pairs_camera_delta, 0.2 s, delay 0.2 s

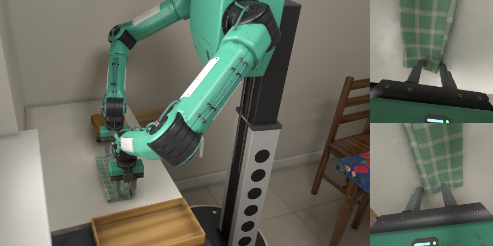R -287 123 1449, -11 87 47, -94 6 -33, 43. L -207 242 1248, -10 87 48, 95 -7 32, 40. Base. Camera 1633, 7 -87 -49

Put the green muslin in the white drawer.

R: position x=-1 y=+7 z=+4 rotation rx=-0.2 ry=+0.0 rz=+0.0 | L: position x=-1 y=+6 z=+4 rotation rx=-0.3 ry=+0.1 rz=-0.1 | base forward=+0 left=+0 turn_left=+0.0
